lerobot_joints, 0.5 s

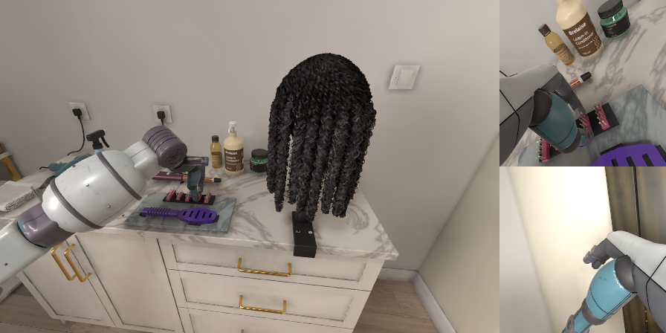R joints 11 82 91 137 54 -109 91, 437 -559 554, 80 -12 -58, 17 -89 43, 119, tips 21 -14 152, 30 130 154, 6 130 155. L joints 90 45 -46 101 44 -83 41, 848 248 50, 1 0 -100, -100 -1 -1, 12, tips 21 -36 153, 23 -83 154, 9 -54 89. Torso joints 305. Base. Head 6 29. Camera 262 9 482, 87 9 -48, 10 -100 0
{"right_j1.pos": 11.1, "right_j2.pos": 82.4, "right_j3.pos": 90.5, "right_j4.pos": 137.0, "right_j5.pos": 54.2, "right_j6.pos": -108.8, "right_j7.pos": 91.2, "right_grip.pos": 100, "right_thumb_x.pos": 21.3, "right_thumb_y.pos": -13.6, "right_thumb_z.pos": 151.9, "right_index_x.pos": 29.9, "right_index_y.pos": 129.6, "right_index_z.pos": 153.6, "right_middle_x.pos": 5.7, "right_middle_y.pos": 130.2, "right_middle_z.pos": 154.5, "left_j1.pos": 90.3, "left_j2.pos": 44.8, "left_j3.pos": -46.3, "left_j4.pos": 101.3, "left_j5.pos": 43.6, "left_j6.pos": -82.6, "left_j7.pos": 41.0, "left_grip.pos": 10, "left_thumb_x.pos": 21.4, "left_thumb_y.pos": -36.0, "left_thumb_z.pos": 152.7, "left_index_x.pos": 22.8, "left_index_y.pos": -83.1, "left_index_z.pos": 154.4, "left_middle_x.pos": 8.5, "left_middle_y.pos": -53.6, "left_middle_z.pos": 89.3, "t1.pos": 305.5, "forward.pos": 0.0, "left.pos": 0.0, "turn_left.pos": 0.0, "pan.pos": 5.6, "tilt.pos": 28.5}

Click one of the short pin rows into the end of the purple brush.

{"right_j1.pos": 11.0, "right_j2.pos": 82.2, "right_j3.pos": 90.5, "right_j4.pos": 137.2, "right_j5.pos": 54.2, "right_j6.pos": -108.8, "right_j7.pos": 91.2, "right_grip.pos": 100, "right_thumb_x.pos": 21.2, "right_thumb_y.pos": -13.5, "right_thumb_z.pos": 151.9, "right_index_x.pos": 30.0, "right_index_y.pos": 129.5, "right_index_z.pos": 153.6, "right_middle_x.pos": 5.7, "right_middle_y.pos": 130.2, "right_middle_z.pos": 154.5, "left_j1.pos": 92.7, "left_j2.pos": 45.0, "left_j3.pos": -45.7, "left_j4.pos": 107.1, "left_j5.pos": 45.2, "left_j6.pos": -88.8, "left_j7.pos": 44.5, "left_grip.pos": 0, "left_thumb_x.pos": 22.4, "left_thumb_y.pos": -48.3, "left_thumb_z.pos": 149.8, "left_index_x.pos": 23.9, "left_index_y.pos": -70.8, "left_index_z.pos": 151.6, "left_middle_x.pos": 8.6, "left_middle_y.pos": -54.0, "left_middle_z.pos": 82.7, "t1.pos": 307.0, "forward.pos": 0.1, "left.pos": -0.1, "turn_left.pos": 0.0, "pan.pos": 5.6, "tilt.pos": 28.5}
